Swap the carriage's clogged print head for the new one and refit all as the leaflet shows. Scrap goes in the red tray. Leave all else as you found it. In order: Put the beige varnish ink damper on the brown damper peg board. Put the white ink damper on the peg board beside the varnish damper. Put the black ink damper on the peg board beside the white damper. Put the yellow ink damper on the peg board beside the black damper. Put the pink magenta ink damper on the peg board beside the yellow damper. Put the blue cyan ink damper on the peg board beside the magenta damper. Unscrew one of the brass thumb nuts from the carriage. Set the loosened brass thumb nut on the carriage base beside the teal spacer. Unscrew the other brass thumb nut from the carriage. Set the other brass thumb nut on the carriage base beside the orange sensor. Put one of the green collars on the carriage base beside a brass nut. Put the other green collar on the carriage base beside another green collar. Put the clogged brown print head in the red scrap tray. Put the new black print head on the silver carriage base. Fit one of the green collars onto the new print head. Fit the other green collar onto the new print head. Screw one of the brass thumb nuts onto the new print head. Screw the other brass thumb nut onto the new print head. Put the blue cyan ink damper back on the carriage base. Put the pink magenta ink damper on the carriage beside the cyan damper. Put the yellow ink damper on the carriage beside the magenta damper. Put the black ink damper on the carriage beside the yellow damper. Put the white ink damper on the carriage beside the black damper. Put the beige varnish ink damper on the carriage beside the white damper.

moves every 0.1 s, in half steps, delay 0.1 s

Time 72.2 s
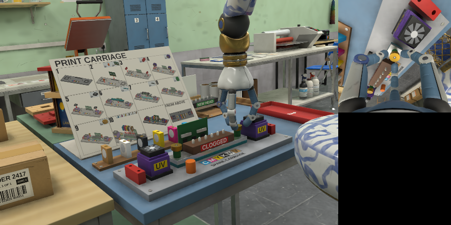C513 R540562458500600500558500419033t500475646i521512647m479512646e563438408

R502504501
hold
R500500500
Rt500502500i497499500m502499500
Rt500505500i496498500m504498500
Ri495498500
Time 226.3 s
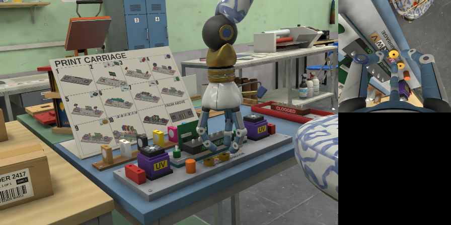C513 R528566430501600500458500409035t500475646i522513647m478512647e576440438

hold
hold
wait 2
R499510502
R500520504
R499520502
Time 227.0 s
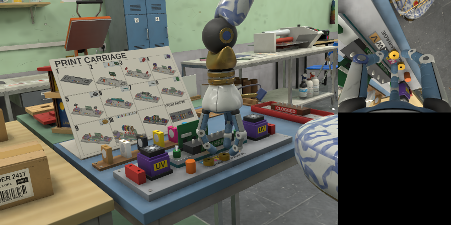C513 R527568430500600500459500409035t500475646i522513647m478512647e576440438

R500516500
R500510500
R500506500
hold
hold
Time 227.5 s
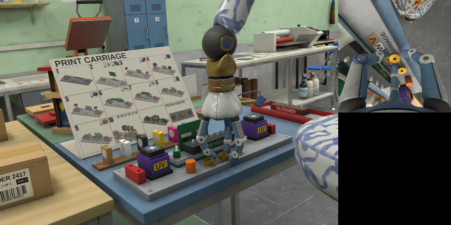C513 R527571430500600500459500409035t500475646i522513647m478512647e573442439

Rt500502500i498499500m502499500
Rt500504500i496498500m504498500
Rt500504500i496498500m504498500
Rt500504500i496497500m504498500
Rt500504500i496497500m504498500
Rt500504500i496497500m504498500
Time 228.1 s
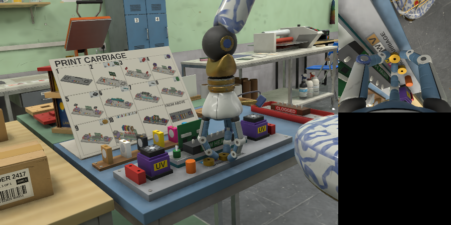C513 R527571430500600500459500409024t500481646i517510647m483510647e573442439

Rt500499500i495498500m501500500
Rt500504498i493496497m507496497
Rt500511495i486492492m514492492
Ri487493492
hold
hold
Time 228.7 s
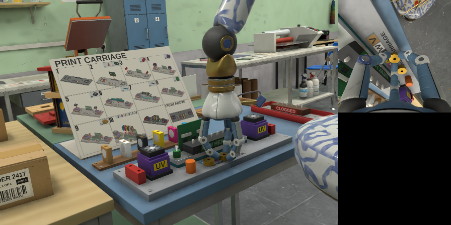C513 R527571430500600500459500409020t500482646i515508646m484508646e573442439

R500482500
R501460503500496500500
R505442510499472502500
R509434521499444502500t500510495i487492492m513493493
R517444534500424500500t500512494i485491491m515492492
